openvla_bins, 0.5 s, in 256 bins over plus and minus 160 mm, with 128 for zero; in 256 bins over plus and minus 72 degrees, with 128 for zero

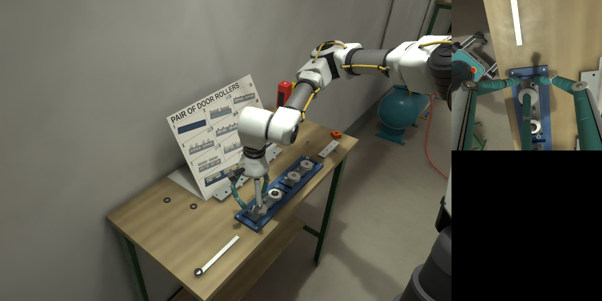R 78 169 1005, 2 80 60, -22 -58 79, 29, tips 0 -21 199, 18 10 199, -18 10 199. Base. Camera 801, -1 -80 -60

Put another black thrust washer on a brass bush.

68 175 75 127 100 107 41 128 128 128 128 128 128 128 128 128 128 128 128
